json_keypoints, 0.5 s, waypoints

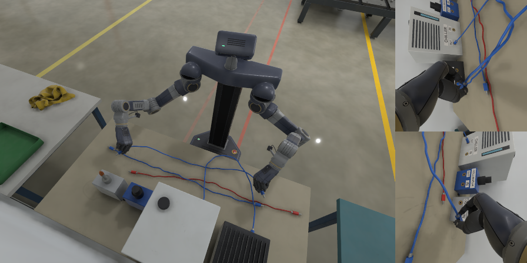R 590 -390 126, 49 -28 -82, 47 88 -2, 4, tips 15 33 124, 16 59 126, 7 45 62, -10 43 56, -22 42 51. L 515 348 128, 46 34 -82, -56 83 2, 3, tips 18 -35 123, 17 -59 124, 7 -45 63, -10 -43 56, -22 -42 51. Base. Camera 945 148 1058, -55 -19 -81, -37 93 4
{"right": {"points": [531.0, -356.7, 225.2, 584.6, -400.8, 126.6, 595.9, -379.5, 126.2], "thumb": [15.3, 32.9, 124.1], "index": [15.6, 59.1, 125.8], "middle": [6.5, 45.0, 62.1], "ring": [-10.4, 43.0, 55.7], "little": [-21.7, 41.5, 50.6]}, "left": {"points": [459.8, 307.4, 226.5, 508.5, 357.0, 128.0, 521.1, 338.3, 127.5], "thumb": [17.6, -34.6, 123.3], "index": [17.0, -59.4, 124.3], "middle": [6.8, -44.8, 62.7], "ring": [-10.4, -43.1, 55.5], "little": [-21.9, -41.7, 50.6]}, "base": [0.0, 0.0, 0.000]}

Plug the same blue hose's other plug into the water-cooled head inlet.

{"right": {"points": [536.3, -373.7, 219.0, 608.6, -396.9, 125.5, 612.4, -377.2, 125.8], "thumb": [15.4, 47.3, 119.2], "index": [18.1, 44.3, 120.7], "middle": [6.5, 45.0, 61.9], "ring": [-10.6, 43.3, 55.5], "little": [-21.3, 41.5, 50.5]}, "left": {"points": [497.8, 293.6, 220.8, 568.8, 319.8, 127.0, 573.5, 300.4, 127.4], "thumb": [19.1, -60.4, 112.4], "index": [20.5, -35.2, 113.4], "middle": [6.8, -44.9, 62.8], "ring": [-10.6, -42.8, 55.5], "little": [-21.4, -41.7, 50.6]}, "base": [0.5, 0.1, -0.001]}
